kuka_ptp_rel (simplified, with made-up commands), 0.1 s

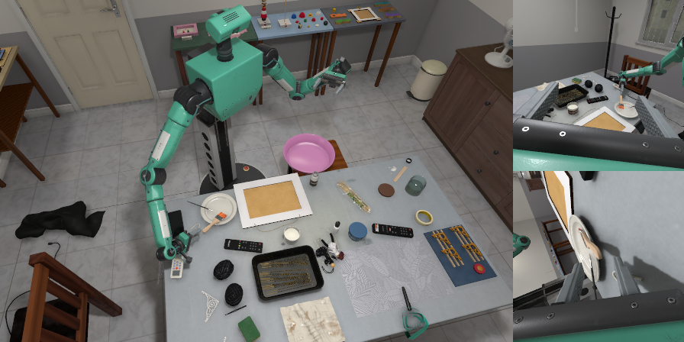R joints 4 50 -10 49 -72 103 -42, 366 -536 58, -10 88 -46, 5 -46 -89, 43. L joints 8 34 31 121 -59 89 -44, 430 323 537, 23 -97 -7, -97 -22 -8, 110. Torso joints 789. Base. Camera 1107 -814 1545, -44 42 -80, 70 71 -1

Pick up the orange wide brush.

; hold
